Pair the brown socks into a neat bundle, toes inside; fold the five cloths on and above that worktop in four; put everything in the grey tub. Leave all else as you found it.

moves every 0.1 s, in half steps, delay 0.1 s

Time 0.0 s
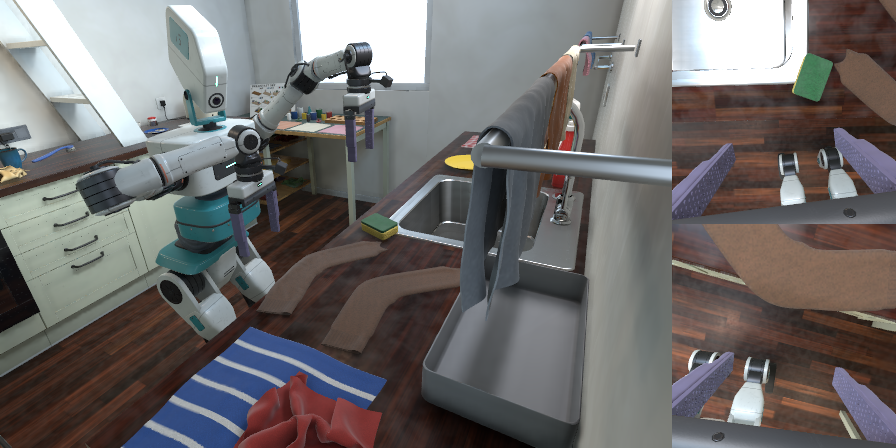C526 R444619471500600500458500409128e383563429 L513581530500600500458500409128e472531590

hold
R500496500 L500496500
R500484500e500484500 L500484500e500484500
R500468500e500468500 L500470500e501466502
R500456500e500458500 L500458500e500458500
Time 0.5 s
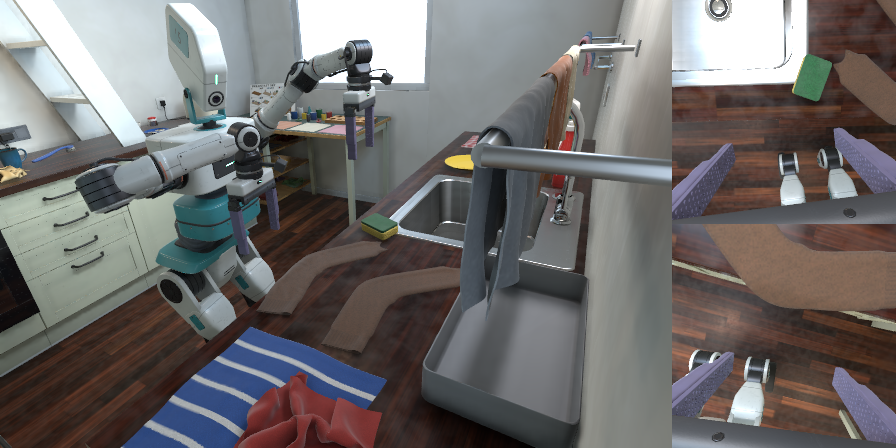C526 R444616471500600500458500409128e383561429 L513579530500600500458500409128e472530590

R500450500e501456502 L500448500e499458496
R500452500e501454502 L500450500e499458496
R500456500e500456500 L500456500e499458498
R500458500e500458500 L500458500e500458500
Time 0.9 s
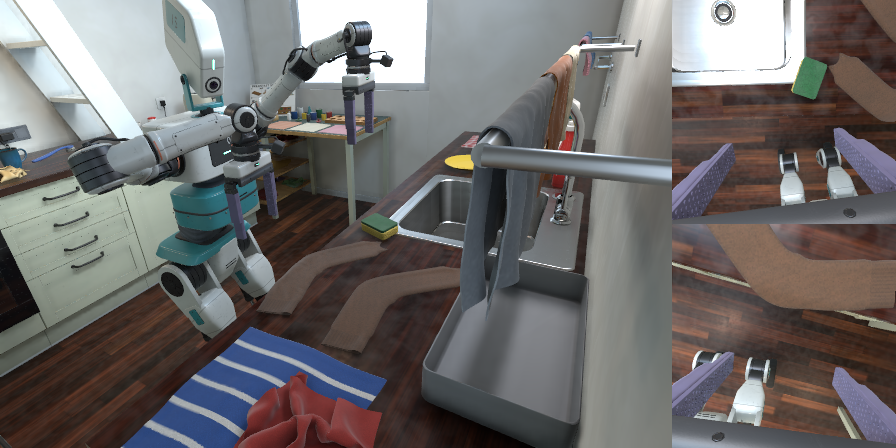C526 R444606471500600500458500409128e383552429 L513568530500600500459500409128e472521590

R500458500e500460500 L500458500e500458500
R500462500e500460500 L500460500e500460500
R500464500e500462500 L500462500e501460502
R500464500e500462500 L500466500e501460502
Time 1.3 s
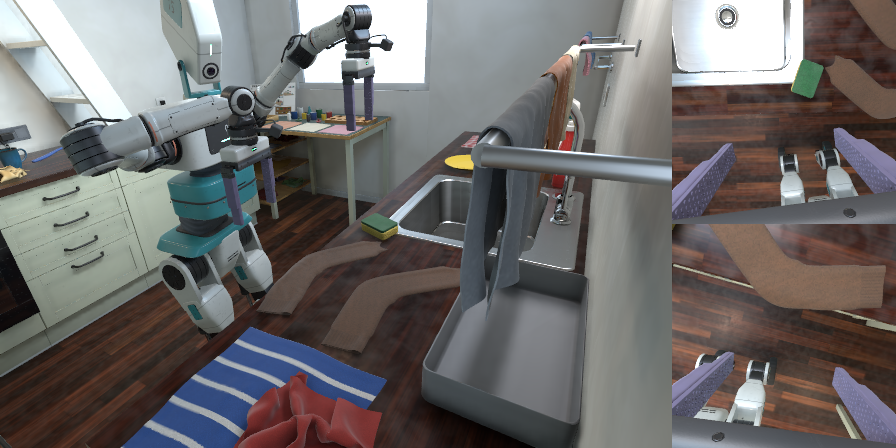C526 R444597471500600500458500409128e383542429 L513559530500600500459500409128e472511590

R500472500e499464498 L500472500e504462505
R500486500e499478498 L500486500e504474505
hold
hold
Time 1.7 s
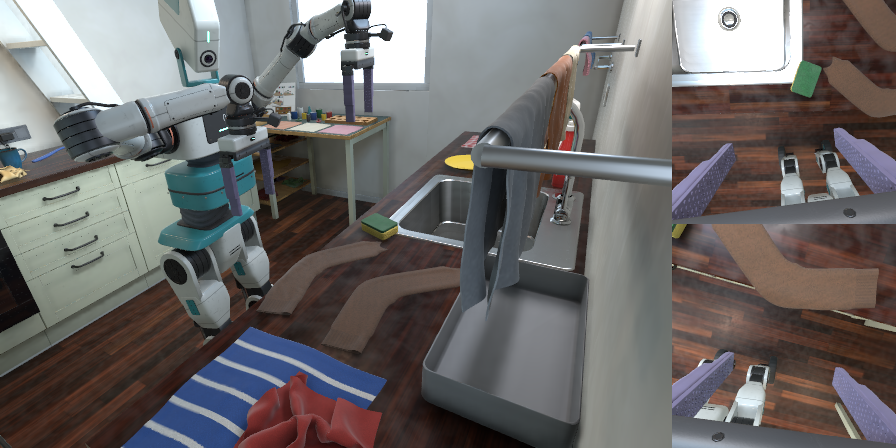C526 R444592471500600500458500409128e383535429 L513554530500600500458500409128e472504591

hold
hold
R500488485499502498500
R502478468497504497500
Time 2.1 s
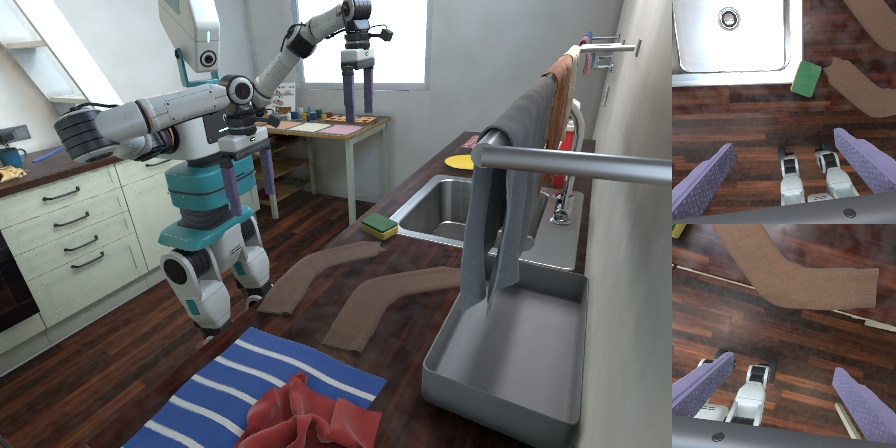C526 R444592471500600500458500409128e383535429 L513554530500600500458500409128e472504591

R502468454496506495500
R503462443494508493500
R504456432493510491500
R505450426493510489500
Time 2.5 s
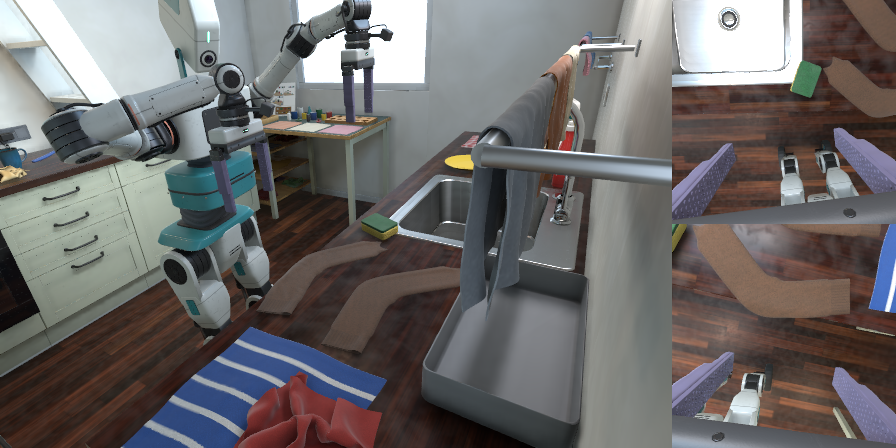C526 R444584460505600497453499411128e378535428 L513554530500600500458500409128e472504591

R504450424493510489500
R504450424491510490500
R504448424492510492500e482488503
R504448424492510492500
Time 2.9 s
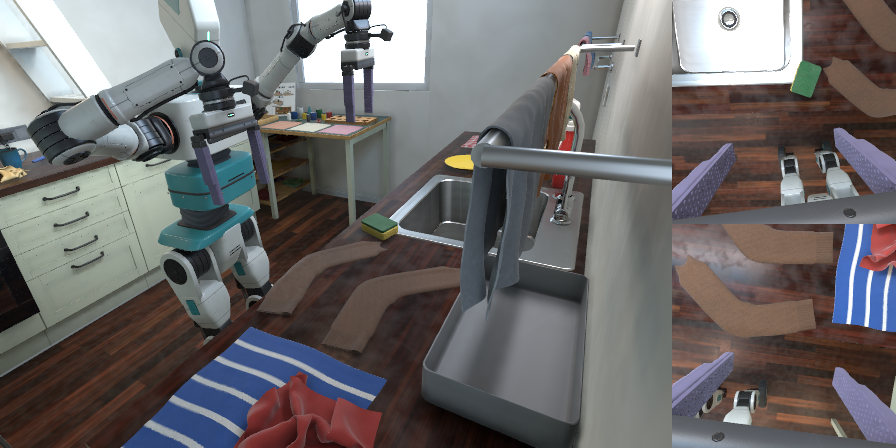C526 R445573443512599491447499415128e372535427 L513554530500600500459500409128e472504591

R506448424493512489500
R504450424493512489500
R504450424491510490500
R504448424491510490500
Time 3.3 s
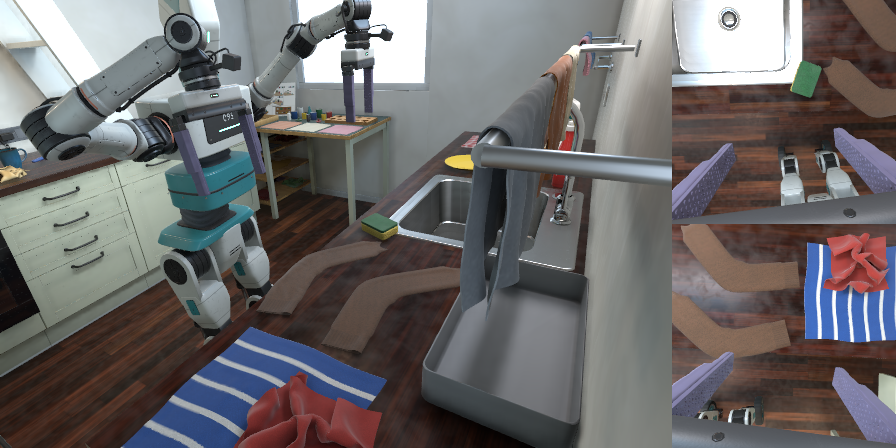C526 R446561426518597485440499420128e369533428 L513554530500600500458500409128e472504591

R504448424491510490500
R504450424492510492500
R504454431492510492500
R504458439493510491500
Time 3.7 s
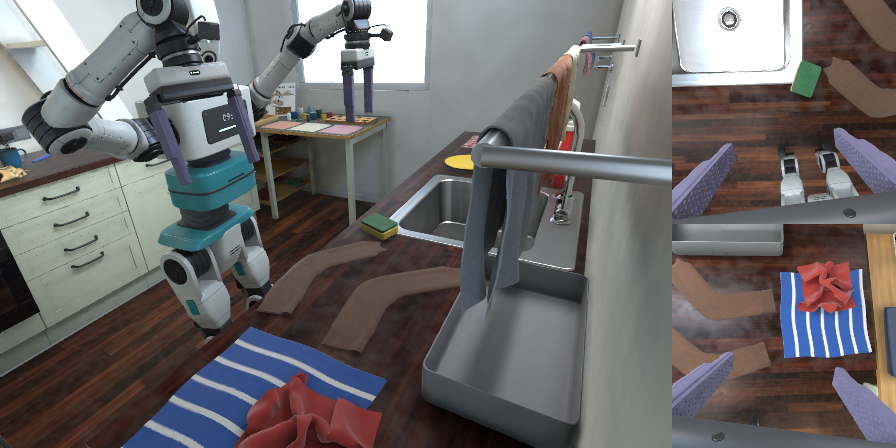C526 R447550409523595479434499425128e371531429 L513554530500600500458500409128e472504591

R503464451494508493500
R502474462495506495500
R502486479
Re494494502
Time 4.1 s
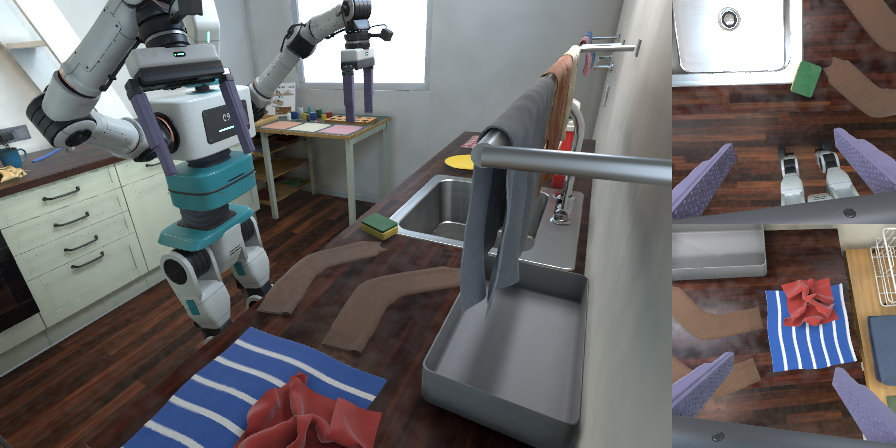C526 R448543399526593474430500429128e373528430 L513554530500600500458500409128e472504591

hold
hold
R500506516500498500500
R501510535502494501500
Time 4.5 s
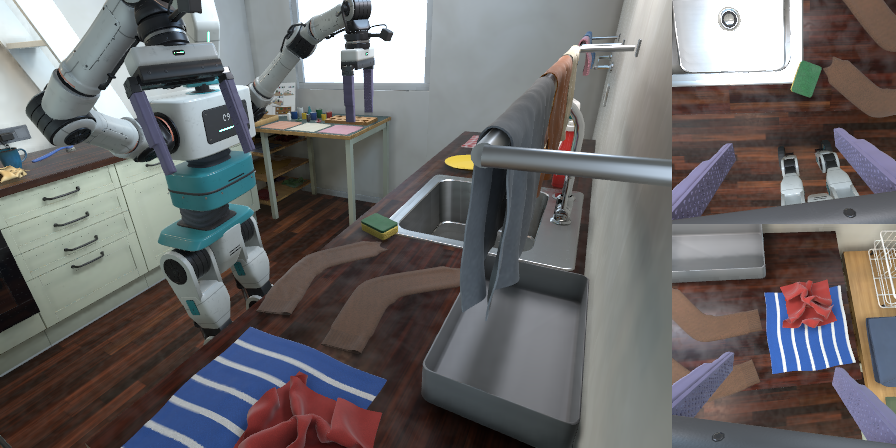C526 R448543400527593474430500429128e373527430 L513554530500600500458500409128e472504591

R502512553504492505500
R504514565504492505500
R506514575504490505500e495490504
R504516582506488507500e493482506
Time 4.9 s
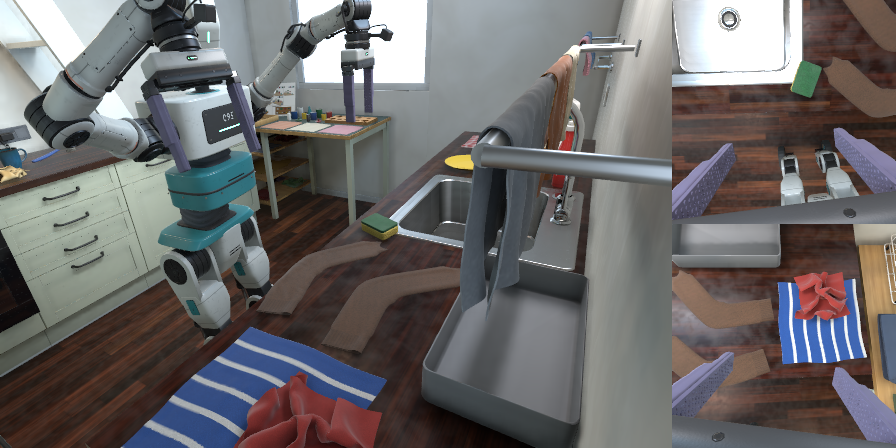C526 R449546412525594477434499425128e372528430 L513554530500600500458500409128e472504590

R503518586507488509500e502486506
R505520586507488509500e506486507
R505518586506488507500e506484507
R503518586506488507500e510486506
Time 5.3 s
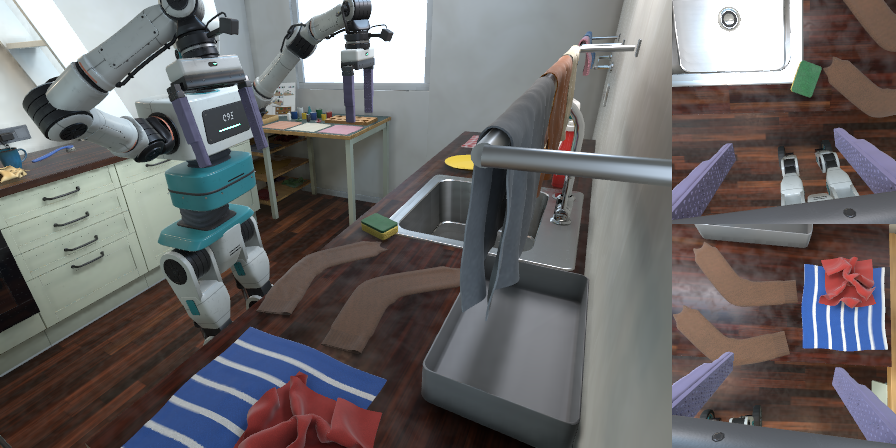C526 R449550431521596483442498419128e372525431 L513554530500600500459500409128e472504591

R503518586506486507500e516488506
R505520586507486509500e521488509
R506518583507488509500
R504518582506488507500
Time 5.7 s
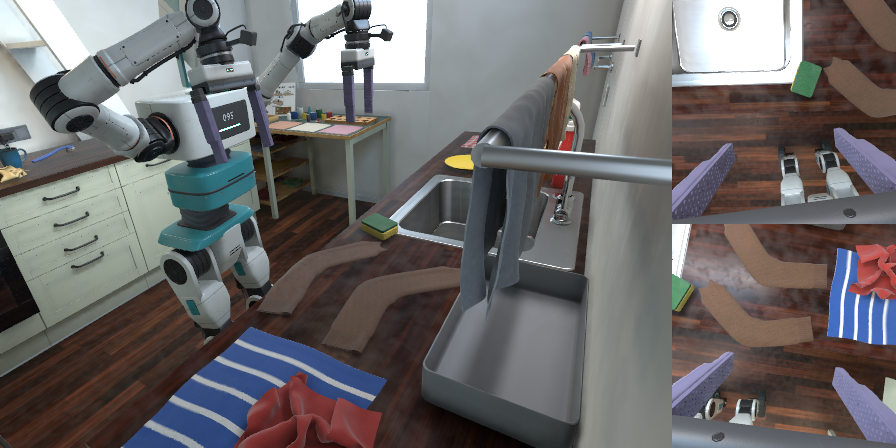C526 R450554450517598488450498413128e375522433 L513554530500600500459500409128e472504591

R503516578506488507500 L500498500
R503514570505490505500
R503512555505494505500
R503510541505494503500
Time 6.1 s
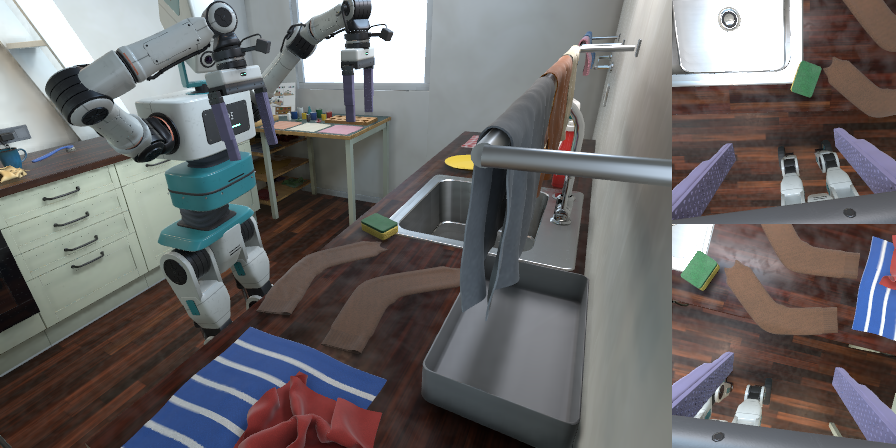C526 R451558467514599492457499410128e381519435 L513554530500600500458500409128e472504590

R502504522502496501500
hold
hold
hold
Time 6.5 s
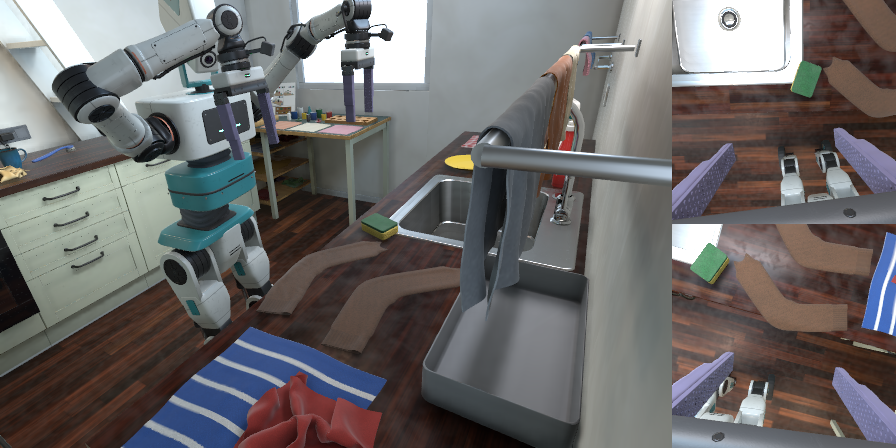C526 R451559471513599494459500409128e384518436 L513554530500600500458500409128e472504590

hold
hold
B500500495
B500500487
B500500478
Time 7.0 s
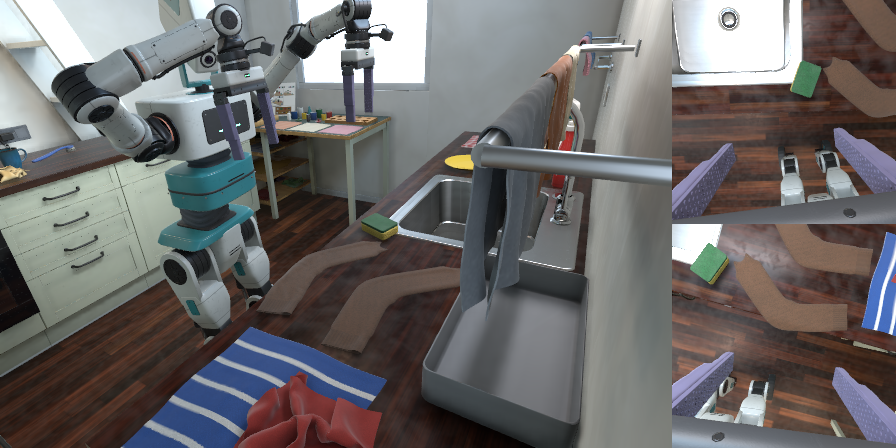C526 R450559470513599494458500409128e383518436 L513554529500600500458500409128e472504590

L499500496 B500500470
R498502499 B500500461
B500500453
B500500446
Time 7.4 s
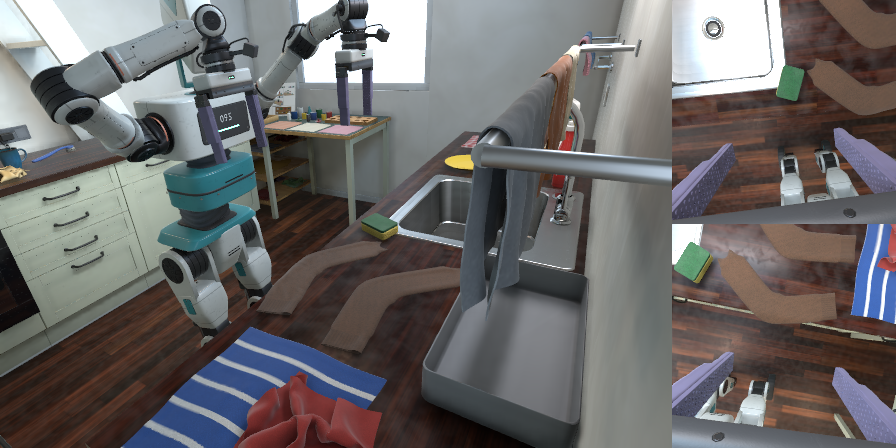C526 R442559464512599493450500413128e372519436 L510554517500600500450500413128e474504581

L498500499 B500500440
B500500435
B500500430
R498498499 B500500426
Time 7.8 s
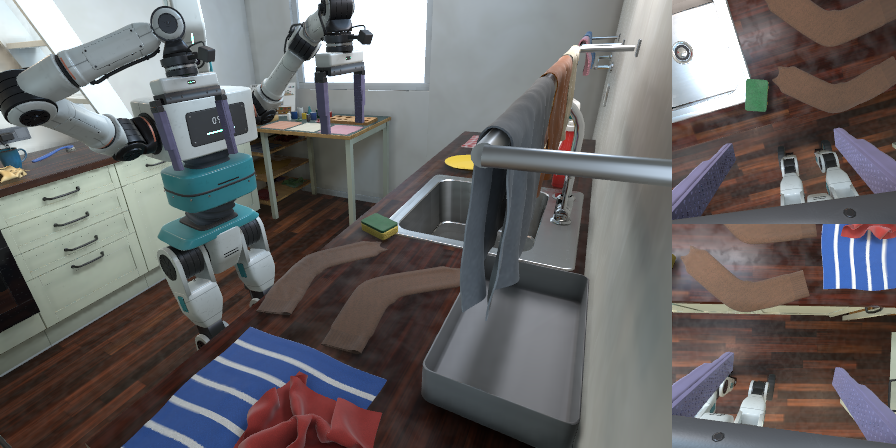C526 R423559455511599491435500424128e349519440 L499554495500600500435500424128e476504564

B500500422
B500500421
B500500420
B500500420
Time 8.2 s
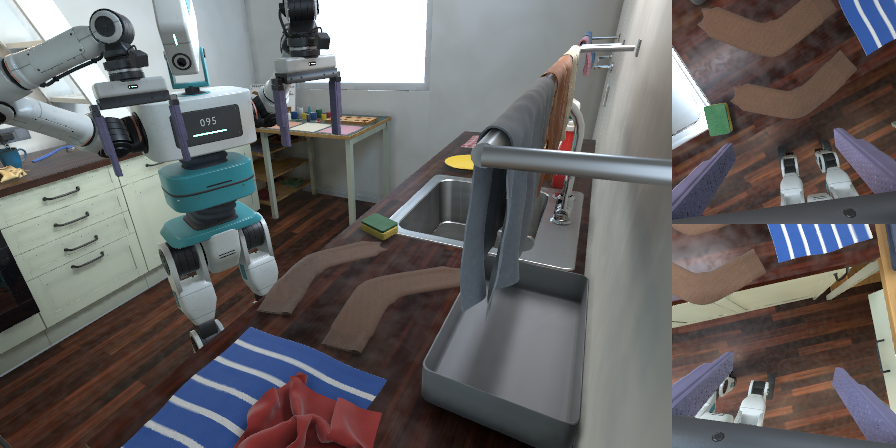C526 R396559448508599489419500441128e320519451 L480554469500600500419500441128e474504542

B500500421
B500500424
B500500427
B500500431
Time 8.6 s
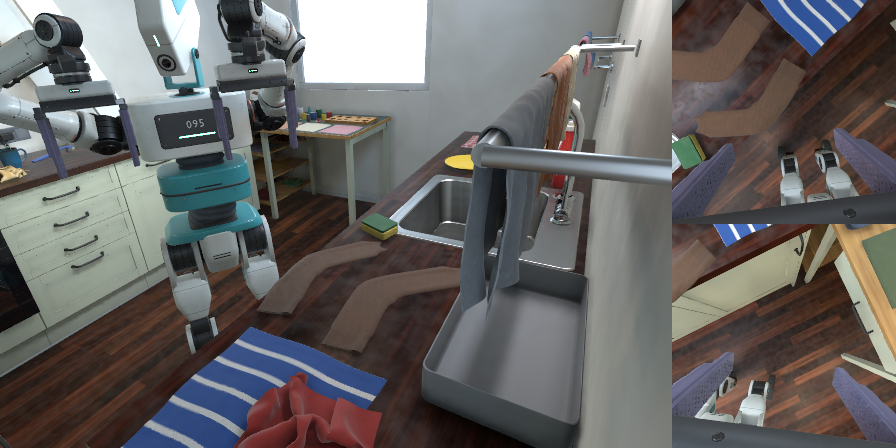C526 R368559448505599487407500463128e295519469 L454554448500600500407500463128e466504520

B500500437
B500500443
R502500499 B500500449
B500500456
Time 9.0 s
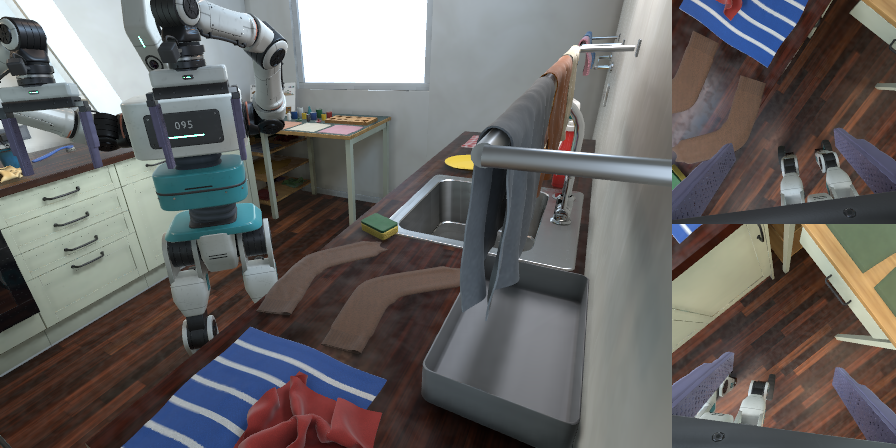C526 R345559453503599486402500482128e278519488 L430554436500600500402500482128e456504504

L502500499 B500500464
R502500499 B500500472
B500500481
L502500501 B500500491
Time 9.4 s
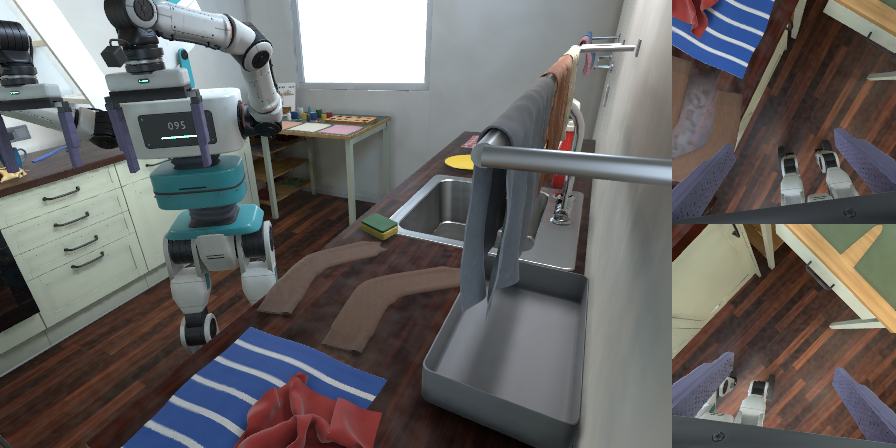C526 R333559458501599486400500493128e271519501 L415554431500600500400500494128e449504496

R502500499 B504500498
B514500500
B529500500
B542500500
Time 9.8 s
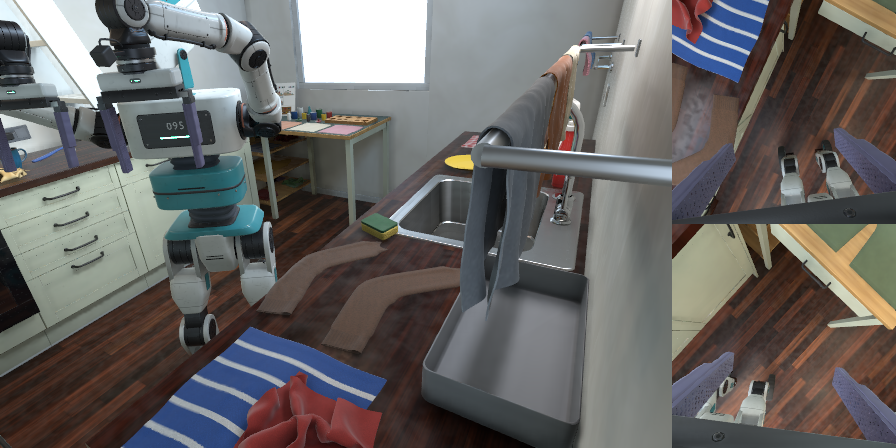C526 R332558457501599486400500495128e270519500 L413553429500600499400500495128e448504492

B552500500
L501502496 B557500500
B556500500
B551500500
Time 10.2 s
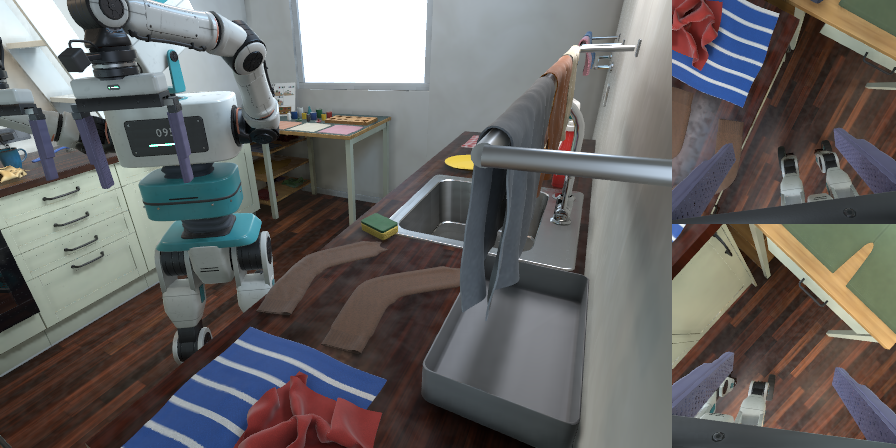C526 R333559435501599486400500495128e271519478 L414554406500600500400500495128e449504471

B542500500
B530500500
B515500500
B504500504
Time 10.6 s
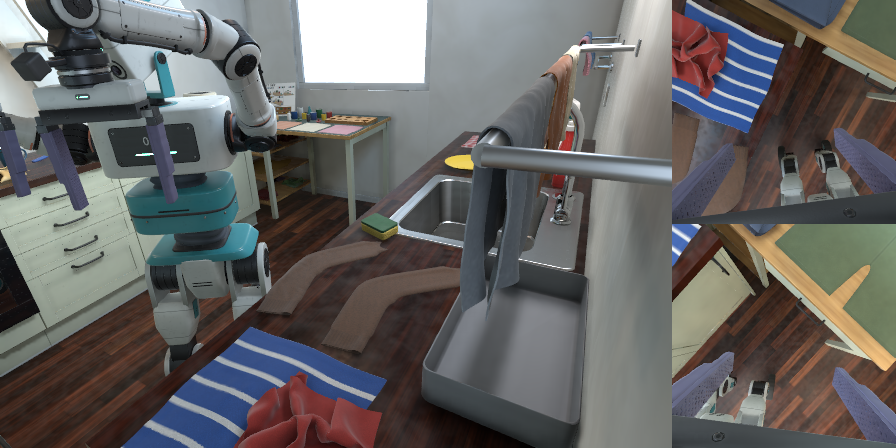C526 R334559415501599487400500495128e272519459 L415554386500600500400500495128e450504451

R500498506 B503500513
B508500525
R503502495 L505504495 B513500538
L505504495 B517501550
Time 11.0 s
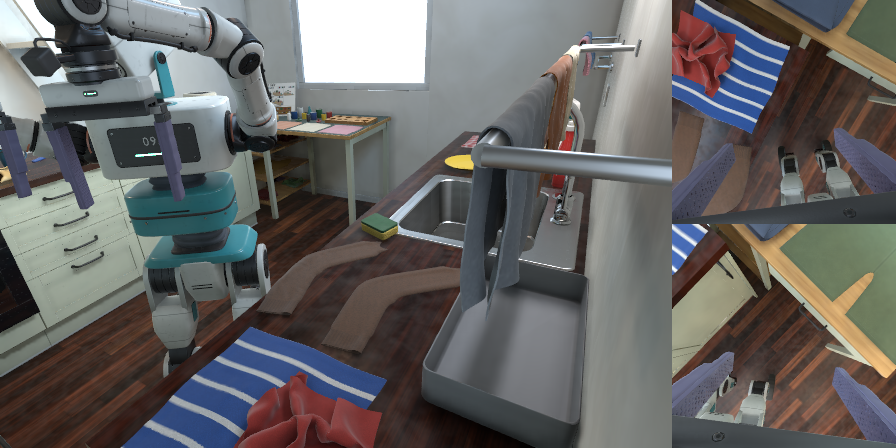C526 R338558412501599486400500491128e275519452 L420553386500600499400500491128e453504452

R504500499 B521501559
L503498503 B523501565
B525502570
B526502574
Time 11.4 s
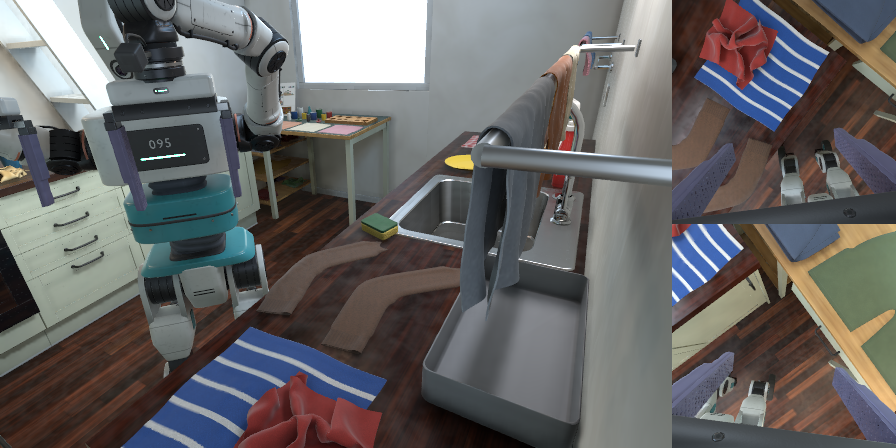C526 R359559396504599487404500474128e289518425 L445554386500600500403500474128e465504456

B526502575
B524502573
B523501568
B521501562
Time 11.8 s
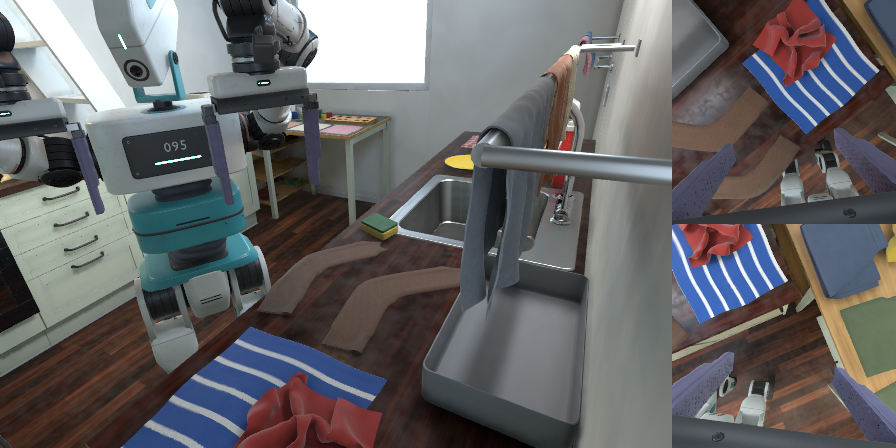C526 R390559382506599488412500453128e315518395 L475554392500600500412500453128e479504465

B519501554
B515501544
L498500501 B511500533
B507500520
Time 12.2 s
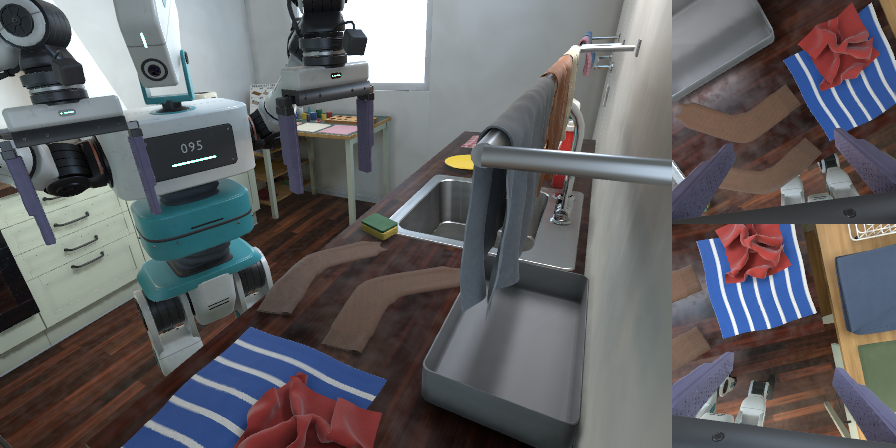C526 R414559377508599489421500438128e338518377 L497554401500600500421500438128e488504474

R496500499 B503500508
R496500499 L497500497 B500500502
B500500502
B501500504
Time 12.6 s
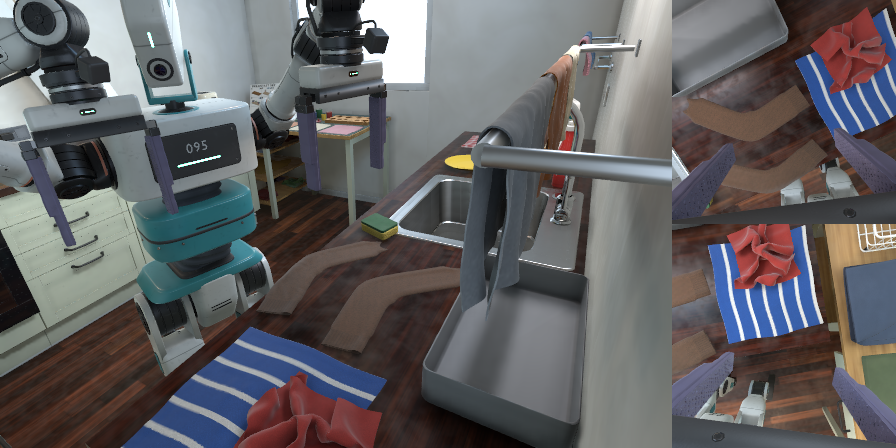C526 R419559376509599489424500435128e343519373 L501554403500600500424500435128e489504476

B502500506
B503500507
B504500509
B504500510
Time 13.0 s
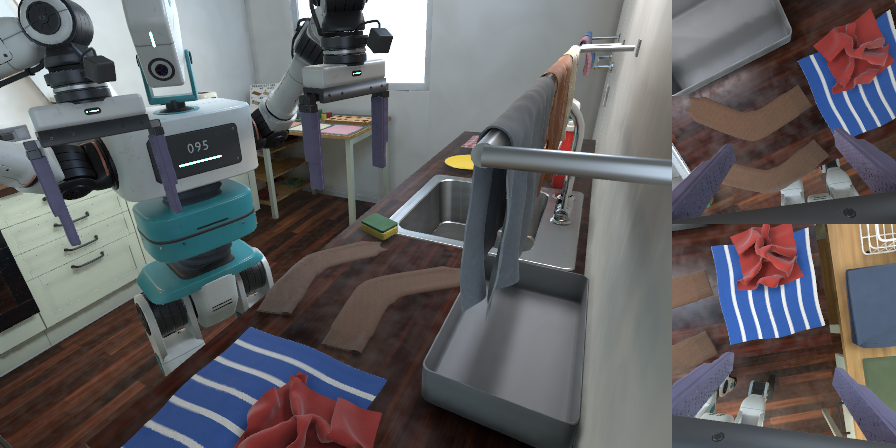C526 R421559376509599489425500434128e346519372 L503554405500600500425500434128e490504477

B504500511
B504500513
B505500514
B505500515
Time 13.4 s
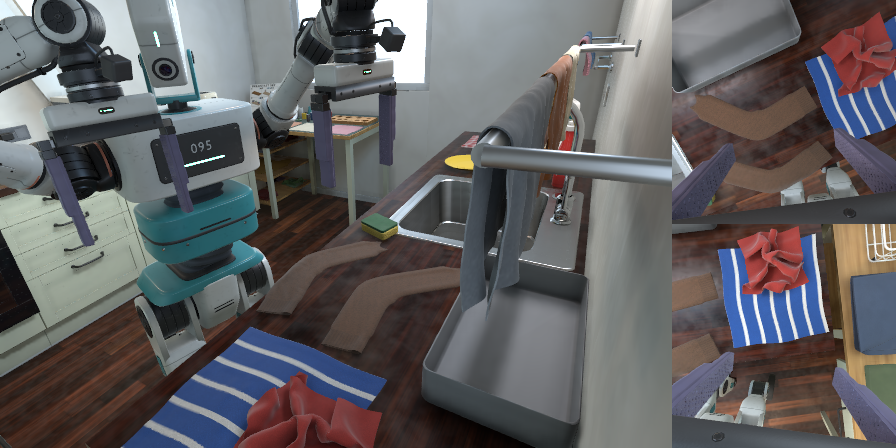C526 R426559376510599490427500431128e351519369 L507554407500600500427500432128e491504479

B505500515
B505500516
B506500517
B506500517
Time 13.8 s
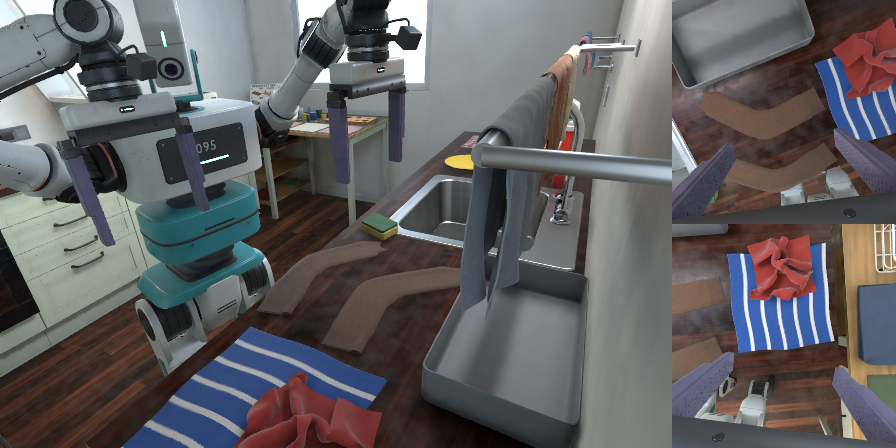C526 R432559376510599490430500429128e358519365 L511554410500600500430500429128e493504481

B506500517
B506501517
B506501517
B506500517
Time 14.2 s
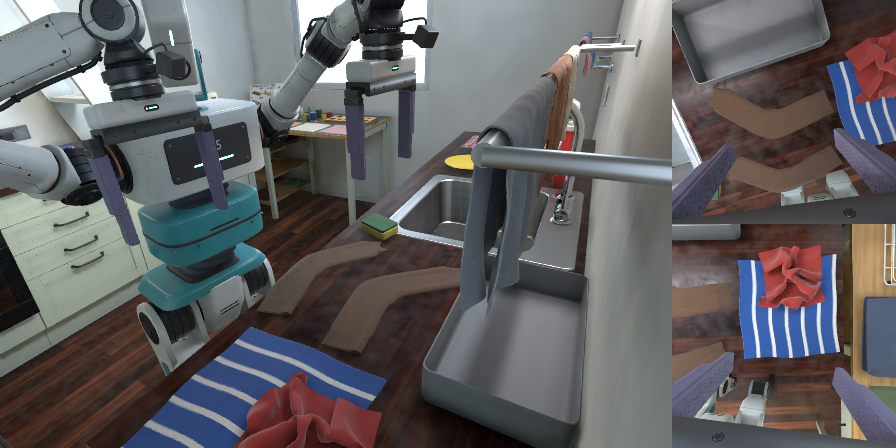C526 R441559376510599491434500424128e367519362 L518554415500600500434500425128e495504485

B505500516
B505500515
B505500515
B505500514
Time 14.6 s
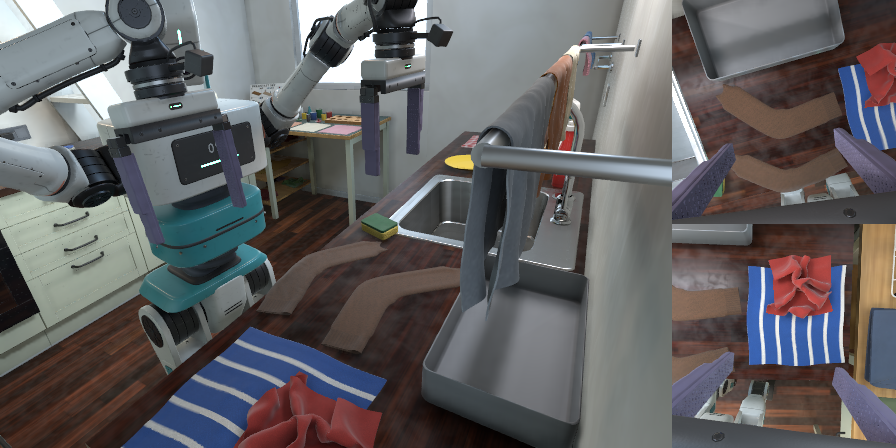C526 R448559376511599491438500421128e375519359 L523554419500600500438500421128e497504488

B504500513
B504500511
B504500510
B503500509
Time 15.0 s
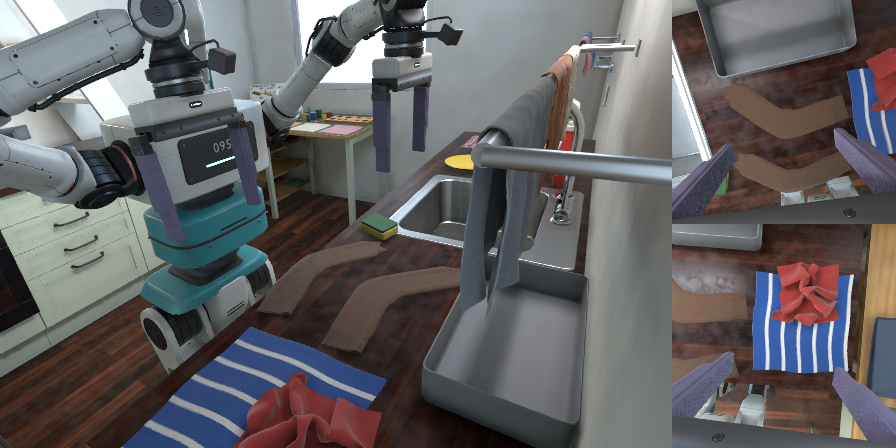C526 R454559377511599492442500419128e381519356 L527554423500600500441500419128e498504491

B502500507
B502500505
B501500504
L500500500
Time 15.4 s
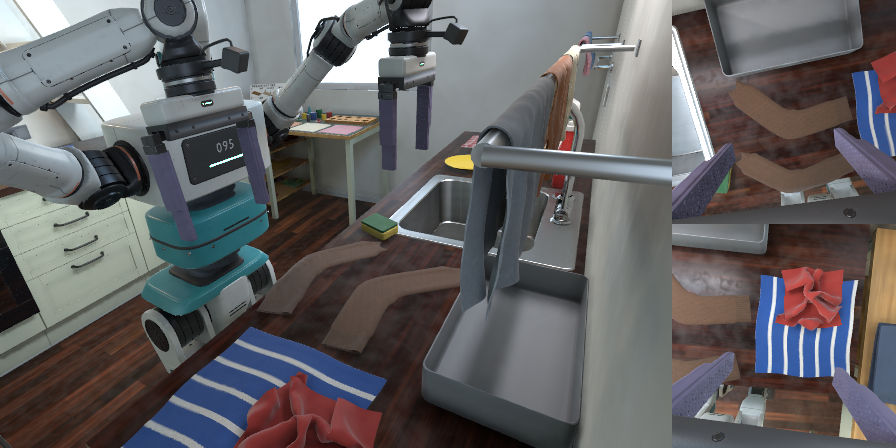C526 R457559378511599492443500418128e385519355 L529554425500600500443500418128e499504492

hold
B501500501
B501500503
B502500504
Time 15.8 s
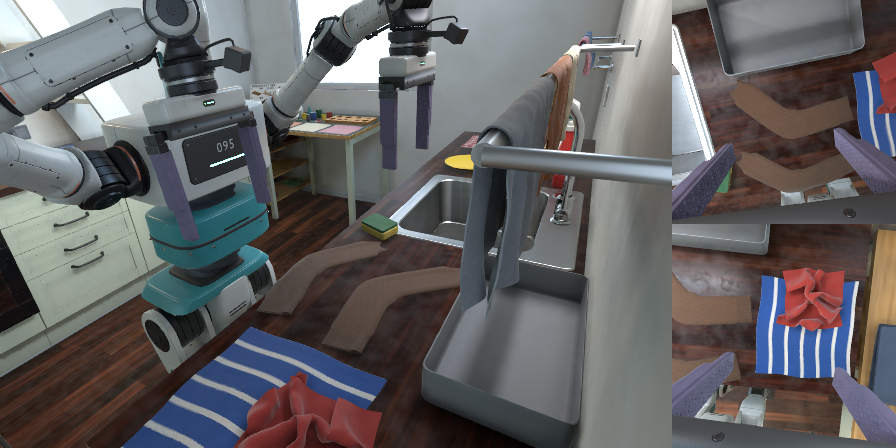C526 R458559378512599492444500417128e386519355 L529554426500600500444500417128e499504492

B502500505
B502500506
B502500507
B502500507
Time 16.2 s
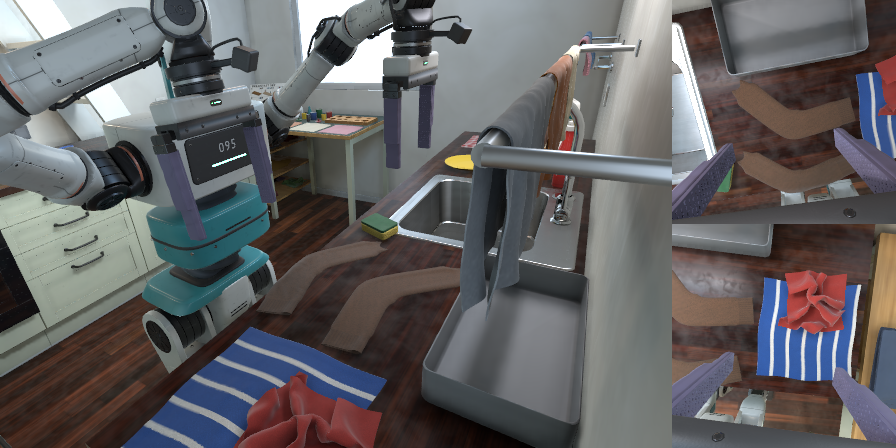C526 R460559378512599492445500416128e388519354 L531554427500600500445500417128e500504493

B503500507
B503500508
B503500508
B503500508
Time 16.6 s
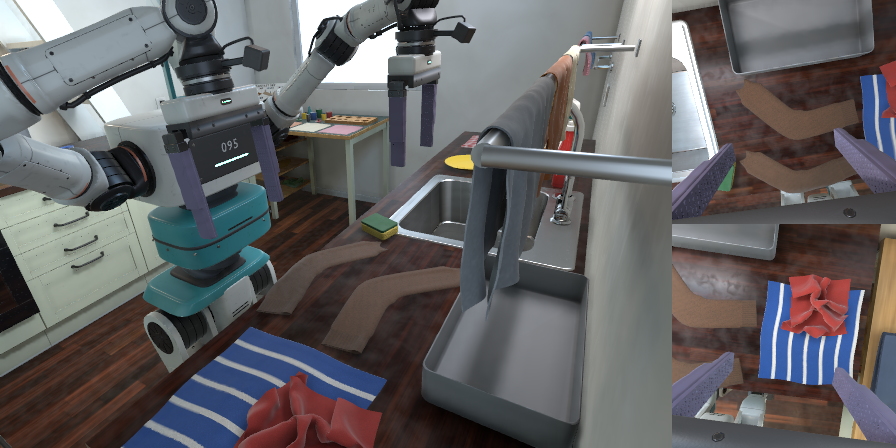C526 R463559379512599493447500415128e392519353 L533554430500600500447500415128e500504495

B502500508
B502500507
B502500506
B499501497
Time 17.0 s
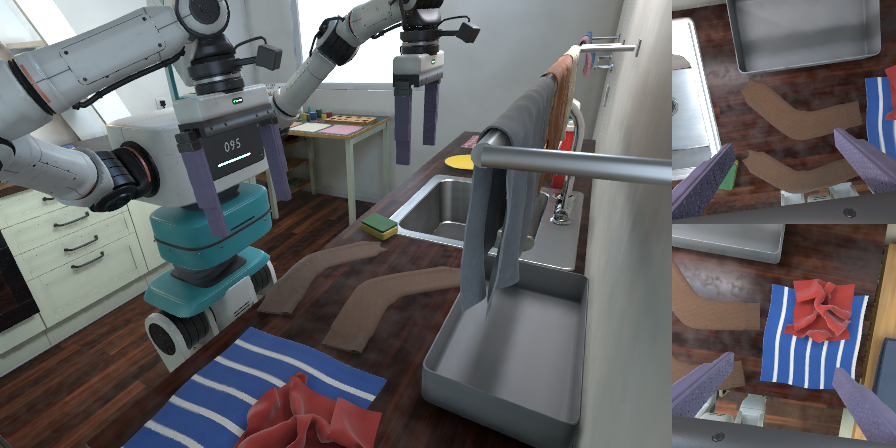C526 R466559380512599493449500414128e396519352 L535554432500600500449500414128e501504497

B496503485
B495503480
hold
hold
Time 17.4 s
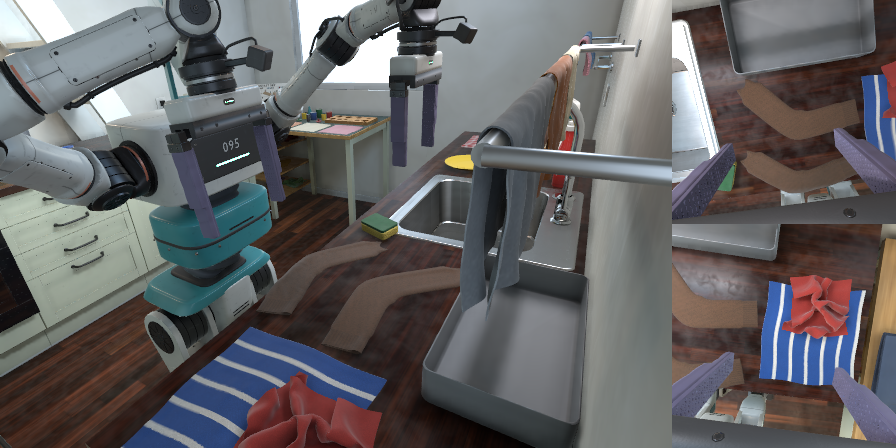C526 R463559379512599492446500416128e391519354 L533554429500600500446500416128e500504495

hold
hold
hold
hold
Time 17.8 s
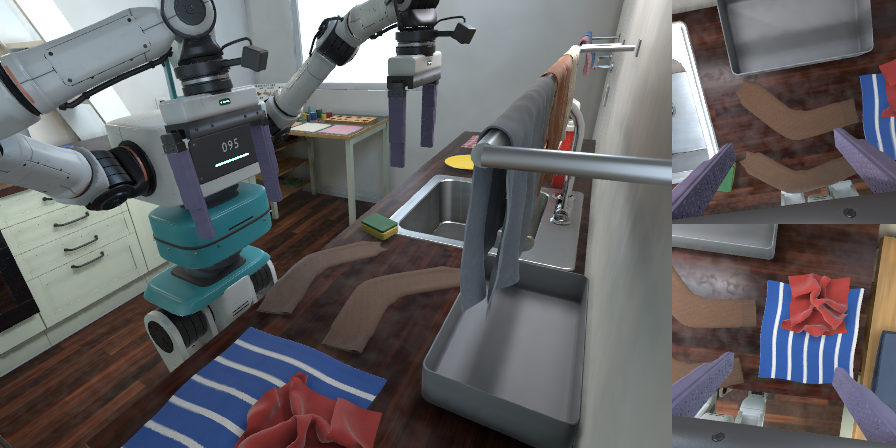C526 R462559379512599492446500416128e391519354 L533554429500600500446500416128e500504495

hold
hold
hold
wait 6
B499500498
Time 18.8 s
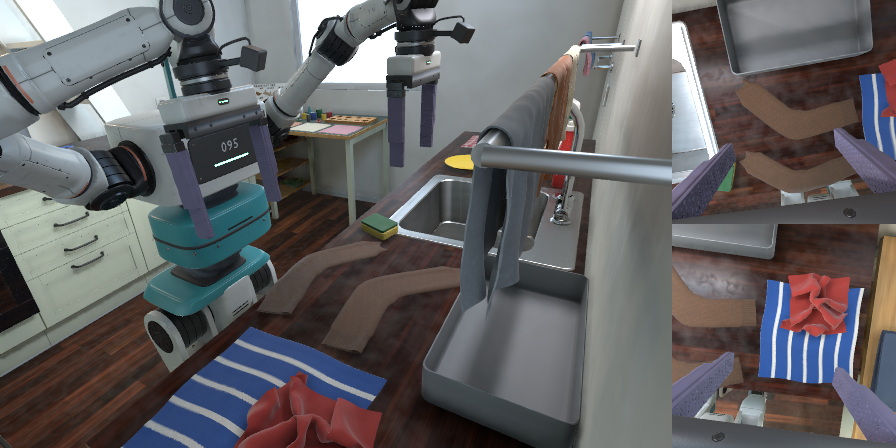C526 R462559379512599492446500416128e391519354 L532554429500600500446500416128e500504495

B498500494
B497500492
B497500492
R501500502500500500495 L501500502500500500495 B500500501
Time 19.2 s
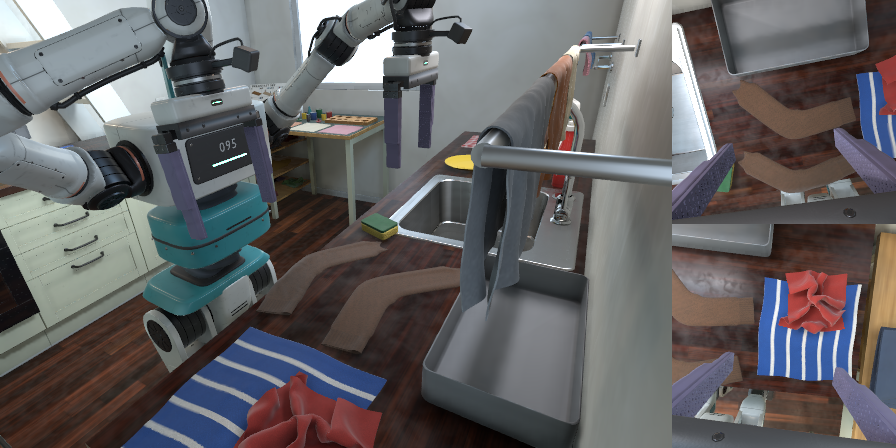C526 R459559378512599492444500417128e388519355 L531554427500600500444500417128e500504494

R501506512500498500500 L495508514500504500500
R508514529501496502487 L493518533500506500487
R505522546501494504500 L483528550500512500500
R499528556501492504489 L473534559500516500489e527494582
